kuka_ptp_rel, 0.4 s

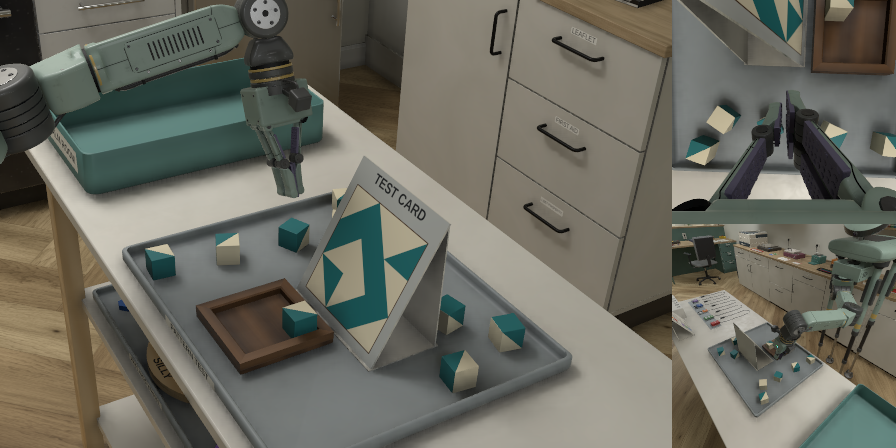R joints -49 96 77 55 71 98 74, 849 154 136, 4 -37 -93, -100 -10 0, 4. Torso joints 618. Base. Camera 334 -933 828, 40 74 -53, 89 -46 4

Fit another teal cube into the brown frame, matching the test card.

PTP_REL {A1 -8.86, A2 -8.61, A3 -3.88, A4 3.91, A5 -3.55, A6 -10.05, A7 -8.19}
GRIP(51.6)
